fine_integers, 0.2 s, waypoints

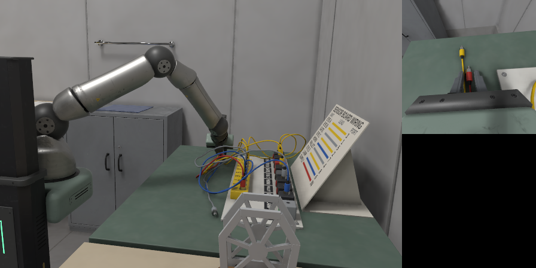R 583 -463 26, 76 1 -65, 2 -100 0, 24. Base. Camera -896 -620 413, 97 16 -21, 17 -98 3
58294,-46305,2562,-28478,-222,-13138,2426,0,0,0

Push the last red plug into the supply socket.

58411,-46323,2052,-28435,-216,-13249,2426,3,-4,0
